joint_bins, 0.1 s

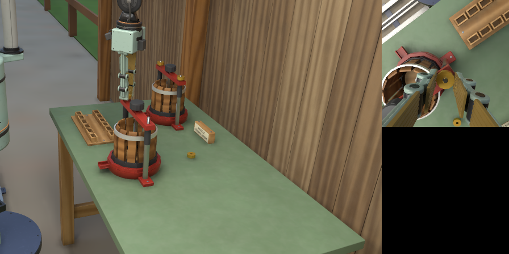R joints -42 33 129 0 19 -162, 461 392 259, 0 0 -100, -41 91 0, 32. Torso joints 239. Base. Camera 1622 -680 832, -57 72 -40, 76 65 9

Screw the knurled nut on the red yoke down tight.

128 128 128 128 128 159 0 128 128 128 128
